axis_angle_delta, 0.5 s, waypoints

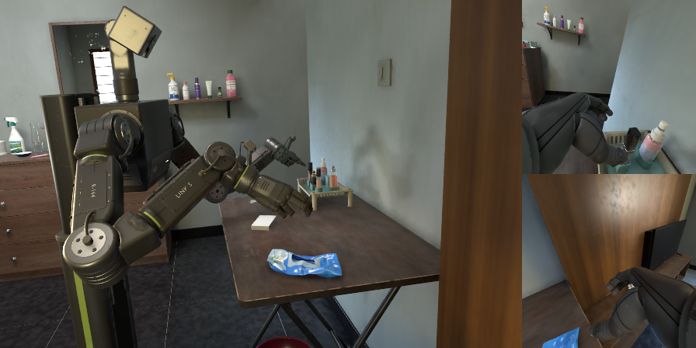R 497 -253 982, 50 50 -71, 71 -71 0, 56, tips 13 5 104, 20 74 105, 5 73 105, -8 34 55, -18 33 50. L 549 580 914, 75 28 -61, 31 -95 -5, 56, tips 12 -5 104, 20 -74 105, 6 -74 105, -8 -34 54, -18 -32 48. Base. Camera 472 -1096 1252, -6 97 -22, 100 4 -6

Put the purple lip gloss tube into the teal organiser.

right position: 0.0 0.0 0.0; rotation: 0.53 -0.83 0.19 0.4; gripper: 5.6; thumb: 0.0 -0.1 0.0; index: 0.1 0.0 0.0; middle: 0.0 0.0 0.0; ring: 0.0 0.0 0.0; little: 0.1 0.0 0.0
left position: -8.7 -2.0 5.8; rotation: -0.49 0.49 -0.72 6.8; gripper: 5.7; thumb: 0.1 0.1 0.0; index: 0.0 0.0 0.0; middle: 0.0 0.0 0.0; ring: 0.0 0.1 0.2; little: 0.0 0.0 0.0
base: 0.0 0.1 0.0
